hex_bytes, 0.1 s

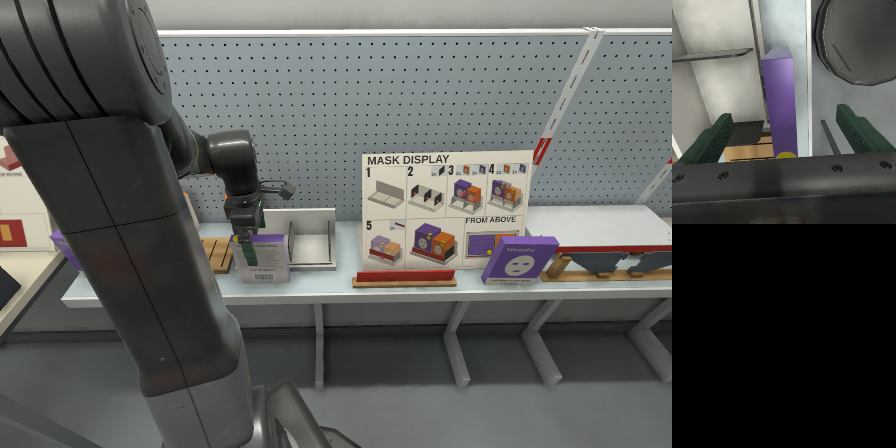R -179 511 503, 0 100 0, 2 0 -100, 107. Base. Head -36 42. Camera 653, 0 67 74, 100 0 0

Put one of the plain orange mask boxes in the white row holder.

80080080080080080000D800800800800800
